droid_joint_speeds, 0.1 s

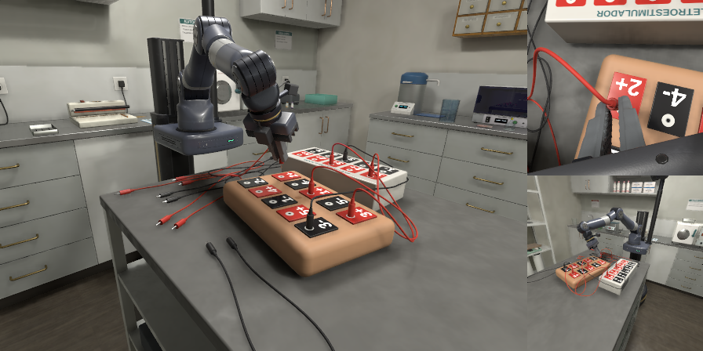R joints 19 71 29 25 99 -127, 650 -104 970, -15 50 -85, 95 30 0, 11. Torso joints 549. Base. Camera 1148 -602 1170, -70 63 -34, 66 75 2

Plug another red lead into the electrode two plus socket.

[0.00, 0.01, -0.01, 0.00, 0.00, 0.00, 1.00, 0.000, 0.000, 0.000, 0.00]
